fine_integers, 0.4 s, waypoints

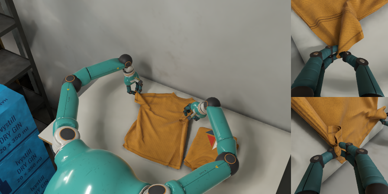R 665 -16 64, 18 60 -78, 6 78 62, 0, tips 0 -7 146, 12 5 147, -12 4 147. L 647 318 51, 13 -11 -99, -98 16 -14, 0, tips 0 5 146, 12 -7 146, -12 -6 148. Camera -362 -589 1327, 55 46 -70, 60 -80 -5
66523,-1576,6389,1749,28189,9713,0,0,-713,14631,1151,539,14730,-1151,391,14689,64738,31801,5124,-20011,23698,-2572,0,0,536,14577,1152,-652,14642,-1151,-564,14752

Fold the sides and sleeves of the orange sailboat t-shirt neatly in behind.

66531,-962,6665,1682,28173,9695,1640,0,-1820,14553,1151,1728,14652,-1151,1668,14704,64804,32393,5052,-20051,23737,-2460,0,0,-2512,12551,1152,1622,13411,-1151,2044,13281
